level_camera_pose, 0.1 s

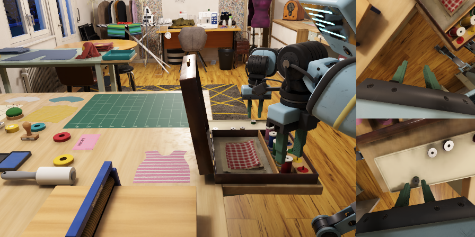R 296 479 1124, 0 100 2, -100 0 6, 29. L 234 341 571, 0 100 1, 88 0 48, 42. Base. Camera 523, -1 40 92, 100 3 0
R574620531500600502400500506029 L558585393500600501588500548042 B500500500

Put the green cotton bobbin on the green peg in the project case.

L559585393
